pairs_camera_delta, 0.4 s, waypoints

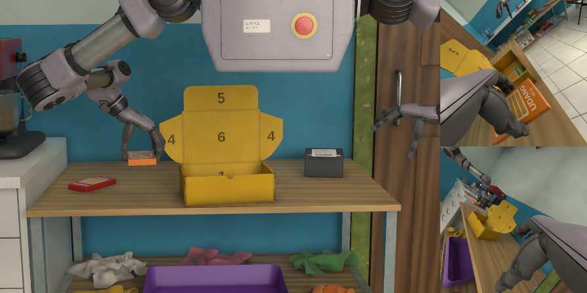R 439 -17 1716, -45 75 50, -65 -65 39, 96, tips 15 -10 123, 26 103 125, 5 104 125, -16 104 122, -39 99 105. L -212 25 1839, 0 97 25, -99 4 -15, 71, tips 15 -2 125, 24 -88 125, 5 -88 126, -14 -88 122, -36 -84 110. Base. Camera 1309, -1 -98 -18

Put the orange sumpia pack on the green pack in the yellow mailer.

R: position x=+1 y=+0 z=+0 thumb thumb_x=+0 thumb_y=+0 thumb_z=+0 index index_x=+0 index_y=+2 index_z=+0 middle middle_x=+0 middle_y=+0 middle_z=+0 ring ring_x=+0 ring_y=+0 ring_z=+0 little little_x=-1 little_y=+2 little_z=-1 | L: position x=+143 y=+0 z=+21 rotation rx=+0.0 ry=+0.1 rz=+0.1 grip=-15 thumb thumb_x=+0 thumb_y=-8 thumb_z=+1 index index_x=+0 index_y=+5 index_z=+0 middle middle_x=+0 middle_y=+2 middle_z=+0 ring ring_x=+0 ring_y=+1 ring_z=+0 little little_x=+0 little_y=-1 little_z=-1 | base forward=+0 left=+0 turn_left=+0.0
